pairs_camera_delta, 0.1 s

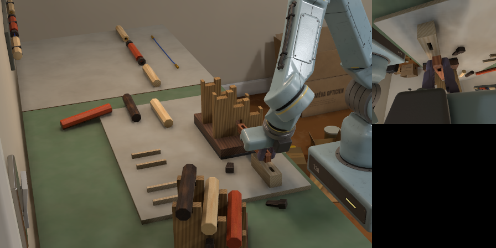R 191 68 1351, -10 64 77, -95 16 -25, 15. Camera 751, -4 -89 -45

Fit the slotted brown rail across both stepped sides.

position x=+3 y=-2 z=+6 rotation rx=-0.1 ry=+0.1 rz=-0.4 grip=-15
